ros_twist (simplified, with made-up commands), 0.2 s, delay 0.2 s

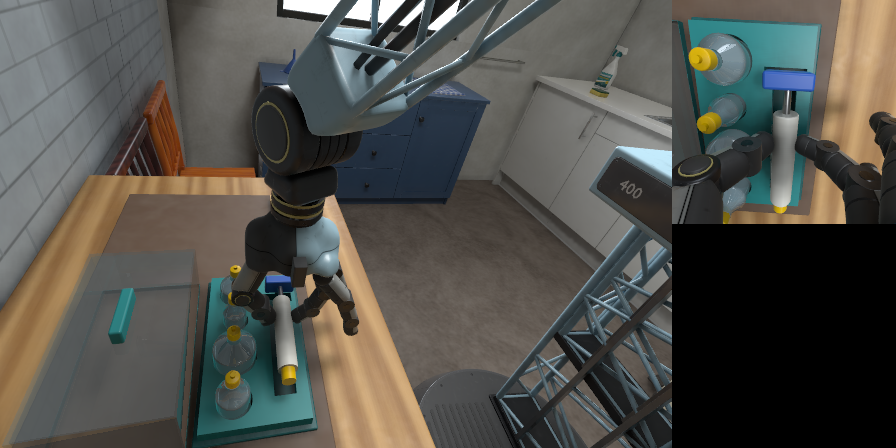R 661 -10 80, 3 0 -100, -100 -9 -3, 19, tips 0 -22 175, 30 95 176, 0 20 177, -30 95 176. Camera 683 320 486, -18 -79 -59, -98 12 14

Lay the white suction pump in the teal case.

twist: {linear: {x: 0.007, y: 0.002, z: -0.036}, angular: {x: 0.00, y: 0.00, z: 0.00}}
gripper: {position: 0.004}
thumb: {thumb_x: 0.000, thumb_y: 0.000, thumb_z: 0.000}
index: {index_x: 0.000, index_y: 0.000, index_z: 0.000}
middle: {middle_x: 0.000, middle_y: 0.000, middle_z: 0.000}
ring: {ring_x: 0.000, ring_y: 0.000, ring_z: 0.000}
